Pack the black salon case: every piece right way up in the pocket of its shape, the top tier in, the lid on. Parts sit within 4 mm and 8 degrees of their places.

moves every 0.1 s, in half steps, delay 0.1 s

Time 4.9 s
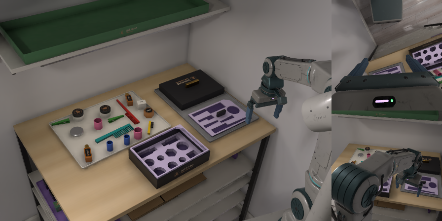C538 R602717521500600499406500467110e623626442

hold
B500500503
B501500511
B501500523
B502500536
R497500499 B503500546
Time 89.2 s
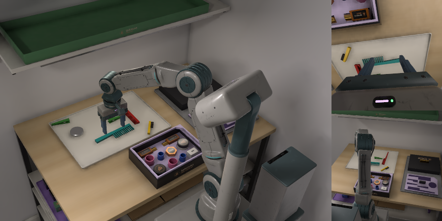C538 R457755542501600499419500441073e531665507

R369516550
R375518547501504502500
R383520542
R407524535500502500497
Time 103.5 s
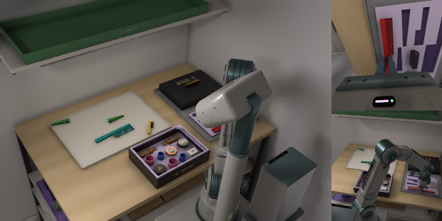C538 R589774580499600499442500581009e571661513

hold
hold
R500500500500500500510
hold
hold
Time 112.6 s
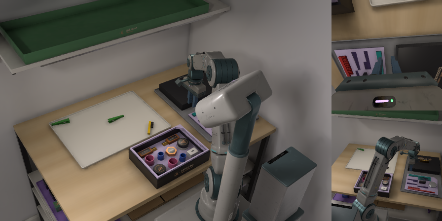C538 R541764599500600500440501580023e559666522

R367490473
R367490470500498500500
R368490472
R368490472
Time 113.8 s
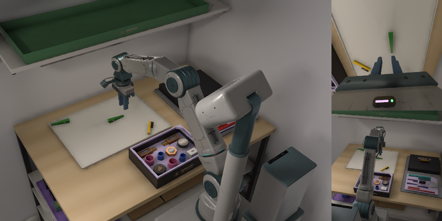C538 R463759582501600499438501579026e525677522

R456528491
R480520498
hold
hold
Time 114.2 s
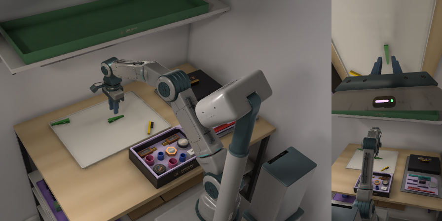C538 R455764580500600499438501579026e518683524

hold
hold
R500518500
R502538499
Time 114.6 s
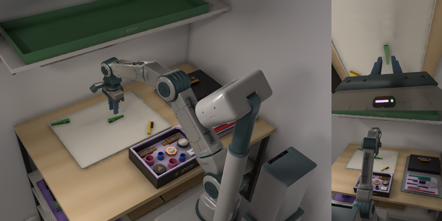C538 R455764580500600499438501579026e518683524

R502554499
R502552499
R500542500
R500528500500500500474
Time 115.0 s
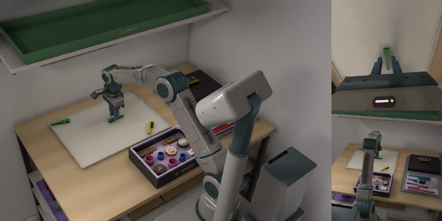C538 R455774580500600499438501579026e517685525

hold
R500504500
hold
R501500502
R505478501
R517456502
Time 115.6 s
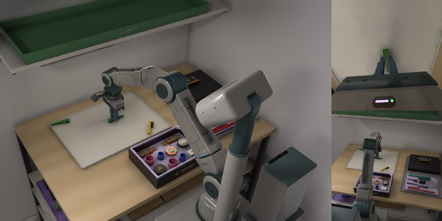C538 R455776580500600499438501579012e516686525

R559446498
R602462497
R632480498
R637492497499502498500e582444478
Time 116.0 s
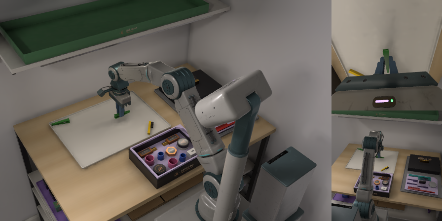C538 R465768580500600499438500579012e524677522

R637498497499502498500
R637500497
R639500496500502500500
R639500496
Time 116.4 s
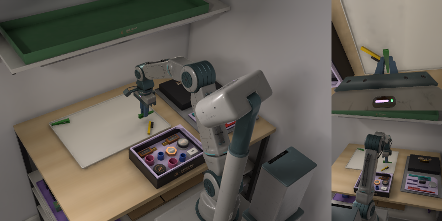C538 R493767580500600499439500579012e539667517

R639500496
R636500496499502498500
R637500497
R637500497
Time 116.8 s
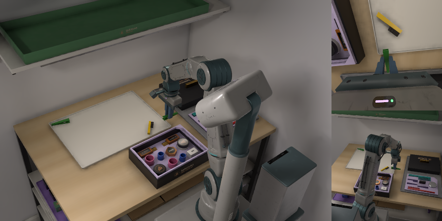C538 R520767579500600500440500580012e551661511

R639502496500502500500
R634502497
R624508495
R607516498499502498500
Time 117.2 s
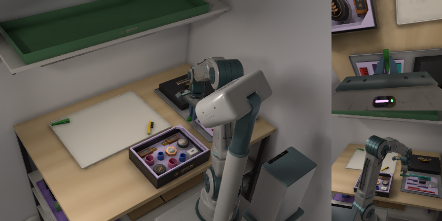C538 R548767579500600500441500580012e560658507

R575526498
R544530500
R518520499
hold
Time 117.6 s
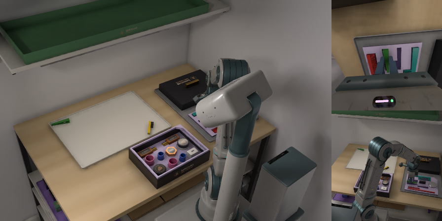C538 R564772578500600499441501581012e565659509

hold
hold
hold
R500502500
R501502502502502499500
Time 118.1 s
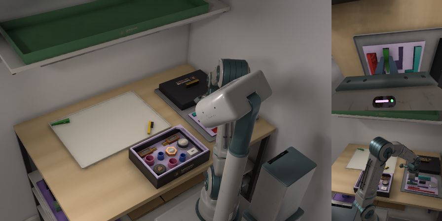C538 R565772578500600499441501581012e565659509

R501506502
R500508500
R500512500
R500510500
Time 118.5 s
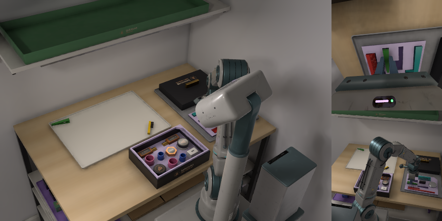C538 R565774578501600500442500581012e565659510

hold
R500500500
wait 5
R500500500500500500510
hold
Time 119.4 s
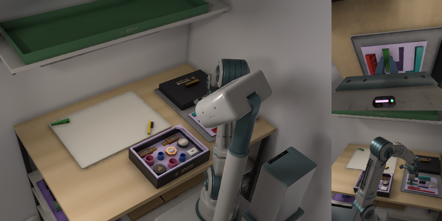C538 R565775578501600500442500581012e565659510

hold
hold
R500498500
R500480500
R497458499500498500500
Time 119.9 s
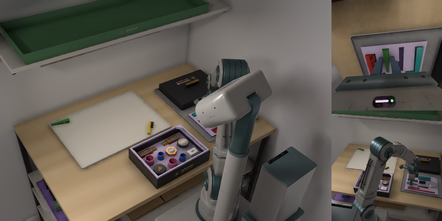C538 R565775578501600500442501581022e565659510

R468446493500488500500
R430450487500474500500
R397462485500462500500
R384474483500456500500
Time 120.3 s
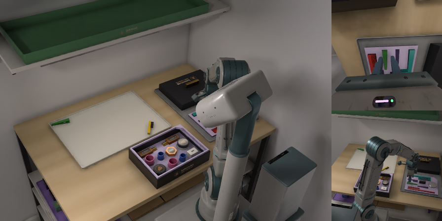C538 R559766577500600500436500577022e563657504

R381482481498454501500
R380484479498454501500
R381484478498454501500
R381486481500454500500
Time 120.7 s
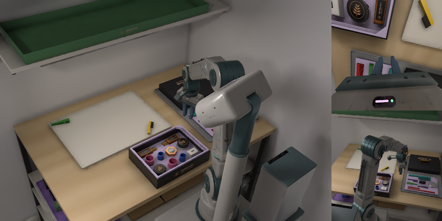C538 R535761573500600500415501553022e558656502

R381488481500454500500
R381492481500456500500
R391504482498458501500
R405514483498462501500
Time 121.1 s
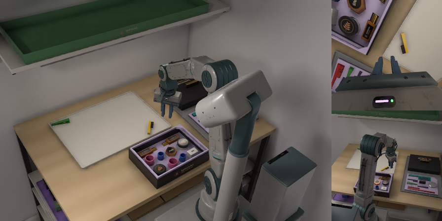C538 R511759569501600500403501524022e552658504

R431524489498474501500
R457528493501484502500
R480520498
R495510499
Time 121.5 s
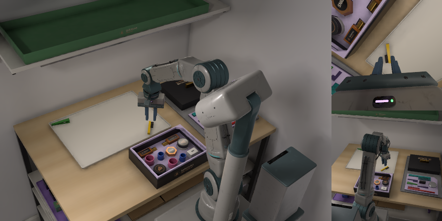C538 R496763567501600499400501504022e546661508

R500500500500500500500
hold
hold
R500520500
R500538500
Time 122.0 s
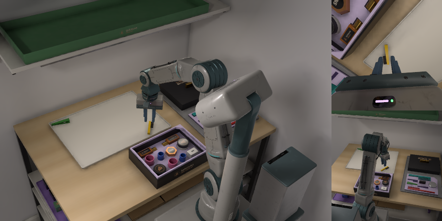C538 R496764567501600499400501503022e546661509

R500554500
R500552500e494516526
R500540500
R500526500500500500478
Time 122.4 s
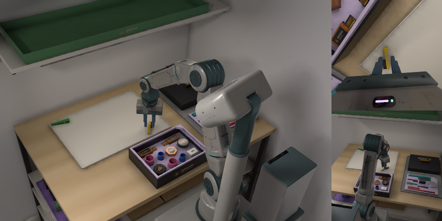C538 R496773566500600499400501503022e544663513

R500510500
hold
hold
R503498501
R505478501500502500500
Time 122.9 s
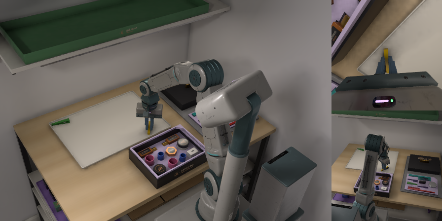C538 R496776566500600499400500503009e544664515

R517456506500506500500
R554448517500522500500
R594462531500538500500
R620480540500550500500
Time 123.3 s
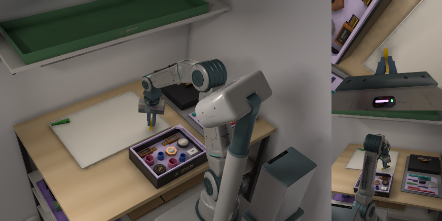C538 R500769568500600499400501509009e547662511

R625492541500552500500
R627500540500552500500
R627502540500552500500
R627502540500554500500
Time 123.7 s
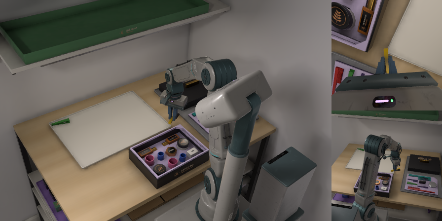C538 R524767576500600499409500543009e554660509

R624504539499552498500
R613510536499548498500
R597518532500540500500
R569526523502528499500
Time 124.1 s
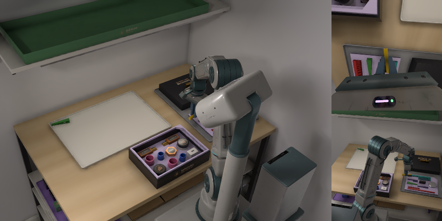C538 R549768584500600498430501572009e560660512

R542528513502518499500
R516520504
R505508501
hold
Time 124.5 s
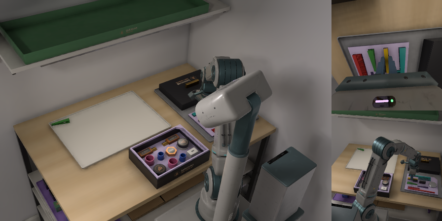C538 R558773587500600499442501581009e562662516

hold
R500500500
hold
R500504500500498500500
R500506500
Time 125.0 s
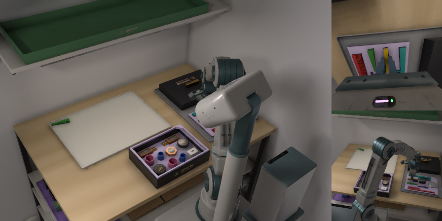C538 R559773587500600499441500581009e562662516

R500510500
R500512500e507502508
hold
hold
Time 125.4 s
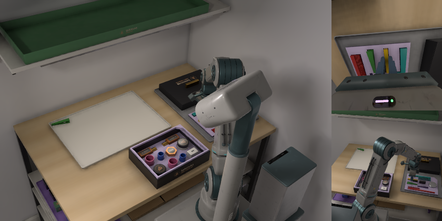C538 R559775587500600499441501581009e562663517

hold
R500502500500500500510
hold
hold
hold
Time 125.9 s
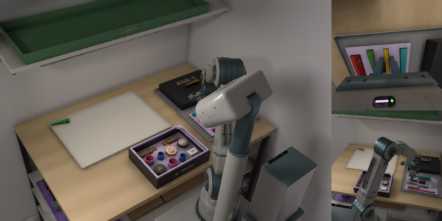C538 R559775587500600499441501580019e563663517

R500498500
R497482499
R491458501
R457448497499502503500
R413454493499504505500
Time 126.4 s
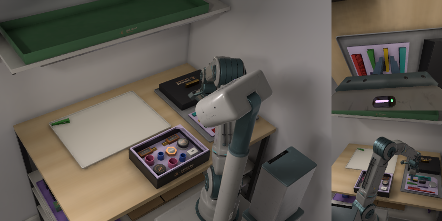C538 R558772587500600499441501580019e563662515

R377472487500506507500
R366482487501506509500
R365490485499506510500
R366492487499506510500
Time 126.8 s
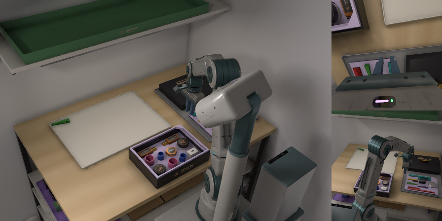C538 R537765585495600499444498583019e557660512

R366492487499506510500
R364490488502508511503
R364492488501508509500
R363492486501506509500
